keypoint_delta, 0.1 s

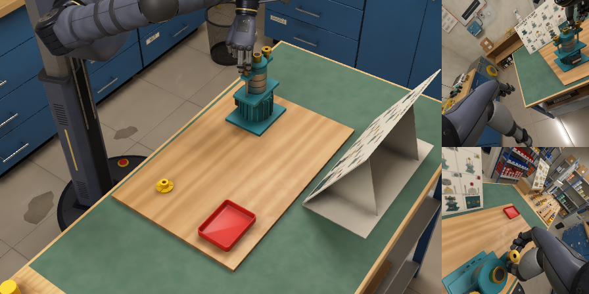R 43 1021 1371, 0 100 0, -24 0 -97, 24, tips 16 27 123, 24 66 124, 6 67 124, -9 41 57, -22 40 52. L 13 930 1802, 0 100 0, -89 0 45, 96, tips 15 12 123, 21 -106 124, 4 -106 125, -13 -107 122, -28 -104 102. Base. Camera 1261, -2 70 71, 100 3 0

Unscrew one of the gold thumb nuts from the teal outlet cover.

R500500500520500495476500508t499497501i500503501m500501501r500500502l501500502 L500500500 B500500500
